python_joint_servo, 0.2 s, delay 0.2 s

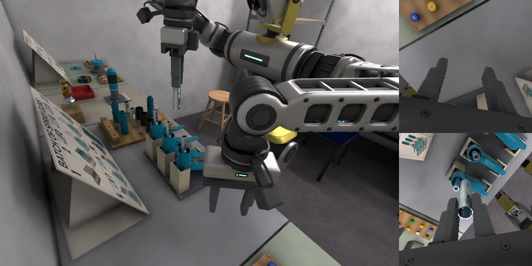R joints 120 9 -95 80 -61 95 -63, 415 17 327, 0 0 -100, -70 -71 0, 18. L joints 111 54 -112 95 -78 84 -92, 468 290 183, 0 0 -100, 76 -65 0, 48. Torso joints 416. Base. Camera 672 426 497, -54 -63 -56, -80 60 8
right.servo_j([2.087, 0.155, -1.650, 1.405, -1.068, 1.661, -1.107])
right.gripper.move(0.018)
left.servo_j([1.936, 0.939, -1.956, 1.654, -1.363, 1.471, -1.611])
left.gripper.move(0.048)
torso.move(0.416)
base.move(0.000, 0.000, 0.000)

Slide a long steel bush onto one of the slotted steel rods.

right.servo_j([2.008, 0.094, -1.687, 1.426, -1.132, 1.565, -1.054])
right.gripper.move(0.009)
left.servo_j([1.937, 0.941, -1.955, 1.656, -1.363, 1.471, -1.612])
